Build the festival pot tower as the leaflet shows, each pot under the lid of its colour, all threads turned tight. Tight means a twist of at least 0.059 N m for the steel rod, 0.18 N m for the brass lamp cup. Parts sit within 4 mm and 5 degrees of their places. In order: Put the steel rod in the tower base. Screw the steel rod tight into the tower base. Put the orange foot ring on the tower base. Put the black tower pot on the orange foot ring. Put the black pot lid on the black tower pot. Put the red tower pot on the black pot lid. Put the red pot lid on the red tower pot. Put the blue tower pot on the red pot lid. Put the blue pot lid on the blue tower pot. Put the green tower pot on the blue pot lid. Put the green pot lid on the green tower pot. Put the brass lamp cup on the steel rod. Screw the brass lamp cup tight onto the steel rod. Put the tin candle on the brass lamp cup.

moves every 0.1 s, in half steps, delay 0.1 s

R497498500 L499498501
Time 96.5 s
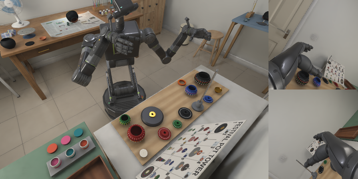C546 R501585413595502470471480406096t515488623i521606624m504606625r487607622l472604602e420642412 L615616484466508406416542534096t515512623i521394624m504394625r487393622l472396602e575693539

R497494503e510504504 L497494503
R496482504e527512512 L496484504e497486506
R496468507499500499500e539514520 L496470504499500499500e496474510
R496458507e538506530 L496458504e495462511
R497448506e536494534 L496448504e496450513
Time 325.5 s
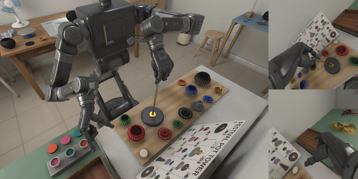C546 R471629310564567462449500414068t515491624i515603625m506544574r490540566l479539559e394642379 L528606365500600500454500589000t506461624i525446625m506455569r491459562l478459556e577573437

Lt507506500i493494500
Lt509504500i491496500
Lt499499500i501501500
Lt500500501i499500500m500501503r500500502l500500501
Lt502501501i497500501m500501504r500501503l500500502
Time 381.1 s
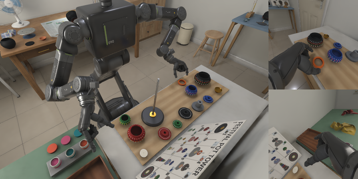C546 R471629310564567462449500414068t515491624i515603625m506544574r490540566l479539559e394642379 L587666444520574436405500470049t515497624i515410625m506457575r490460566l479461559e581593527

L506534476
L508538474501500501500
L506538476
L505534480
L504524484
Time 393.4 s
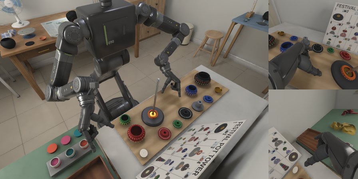C546 R471629310564567462449500414068t515491624i515603625m506544574r490540566l479539559e394641379 L561661397482572433404501527064t515507624i515401626m506456574r490460565l479460559e585611501

L594488581497466500500l500501500
L592486580497466500500
L592486580497466500500
L592486580497466500500
L594488578497464500500
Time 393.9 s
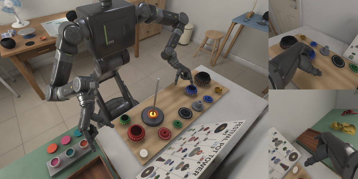C546 R471629310564567462449500414068t515491624i515603625m506544574r490540566l479539559e394641379 L584657416502571429400501499064t515507624i515401626m506456574r490460566l478461559e584599518

L594486578497464500500
L594486578497466500500
L591486578499466499500
L587486574499468499500
L581488569499470499500
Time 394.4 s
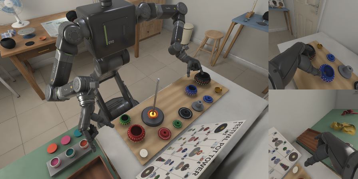C546 R471629310564567462449500414068t515491624i515603625m506544574r490540566l479539559e394641379 L608654435521569431404500471064t515507624i515401626m506456574r490460566l478461559e582587529

L562492551499476499500
L545492534499482499500
L523494516
hold
hold
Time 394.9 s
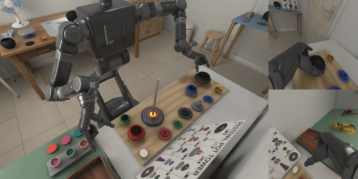C546 R471629310564567462449500414068t515491624i515603625m506544574r490540566l479539559e394641379 L622652447534568435411500454063t515507624i515401626m506456574r490460566l478461559e580581532

hold
hold
hold
L497500494
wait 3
L503514491t500499500
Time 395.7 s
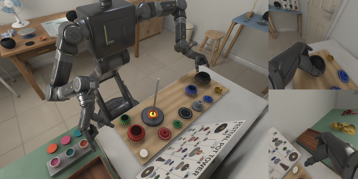C546 R471629310564567462449500414068t515491624i515603625m506544574r490540566l479539559e394641379 L622652446534568435411500454063t515507624i515401626m506456574r490460566l478461559e580582532

L507530481500500503500t500497501i500499500
L509540479t500492501i500505501m500500498r500500499l500499499
L511538477t500499500i500499500m500501500r499500500l501500500
L508534480t500495501i500504501m500500499r500500499l501500499
L508530483t500504499i500497499m500500501r500500501l500500501
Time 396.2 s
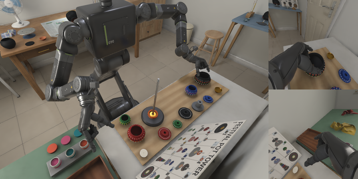C546 R471629310564567462449500414068t515491624i515603625m506544574r490540566l479539559e394641379 L624660443533568435411499454058t515502625i515402626m506457573r490460565l479461559e582587529

L504518490t500503499
hold
hold
hold
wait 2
L501496499
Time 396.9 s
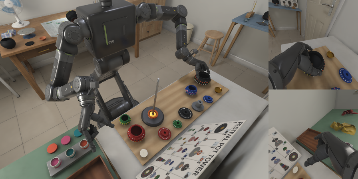C546 R471629310564567462449500414068t515491624i515603625m506544574r490540566l479539559e394641379 L624663441533568435411499454062t515505624i515401625m506456574r490460566l478461560e582591526

hold
hold
hold
L501498501t500497500i500503500
L503498503500500497500t500494500i500505500
Li500505500
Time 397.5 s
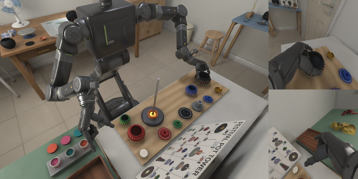C546 R471629310564567462449500414068t515491624i515603625m506544574r490540566l479539559e394641379 L625663441533568435411499454059t515504624i515403626m506456574r490460566l478461560e582591526

Lt500495500i500504500
Lt500494500i500505500
Lt500499500
Li500501500
Lt500493501i500505501r500500499l501500499
Lt500487501i500510501m500500497r500500497l501500497
Lt501482500i501515500
Lm500500497r500500497
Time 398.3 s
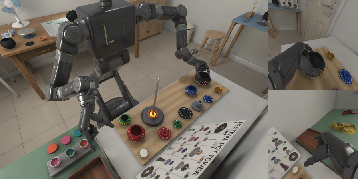C546 R471629310564567462449500414068t515491624i515603625m506544574r490540566l479539559e394641379 L625663441534568435411500454050t515498625i515409626m506456574r490460565l479461559e582591526

Li501514500m500500497r500500497l501500497
Lt500485500m500500497r500500497
L499488499m500500497r500500497
L499470499m500500497r500500497l500500498
L498450496500502500500
L493434493500504500500t502485500m500500497r500499497l500500498
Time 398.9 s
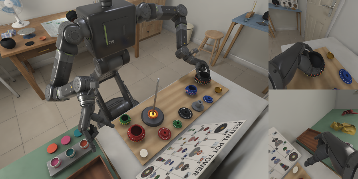C546 R471629310564567462449500414068t515491624i515603625m506544574r490540566l479539559e394641379 L625661441534568435411500454049t514497624i515409625m506456567r491460560l479461554e582590527

L480426484500508500500
L462422470500514500500m500500497l500499499
L447424455500520500500
L434426445500524500500m500499498r499499499l500499499
L426428438500526500500
